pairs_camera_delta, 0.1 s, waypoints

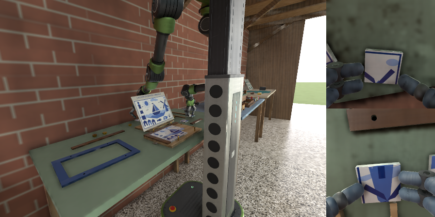R 240 62 1267, 4 98 20, -66 18 -73, 42, tips 0 -29 129, 12 30 131, -12 30 131. L -211 80 1261, 4 98 20, -85 14 -50, 42, tips 0 30 130, 12 -29 131, -12 -29 130. Base. Camera 358, -3 -98 -21

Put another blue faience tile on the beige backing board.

R: position x=+0 y=+0 z=+0 rotation rx=+0.3 ry=+0.5 rz=+0.0 grip=-15 thumb thumb_x=+0 thumb_y=+19 thumb_z=-10 index index_x=+0 index_y=-15 index_z=-6 middle middle_x=+0 middle_y=-15 middle_z=-6 | L: position x=+0 y=+0 z=+0 rotation rx=+0.2 ry=-0.4 rz=-0.2 grip=+6 thumb thumb_x=+0 thumb_y=+3 thumb_z=+0 index index_x=+0 index_y=-3 index_z=+0 middle middle_x=+0 middle_y=-2 middle_z=+0 | base forward=+0 left=+0 turn_left=+0.0
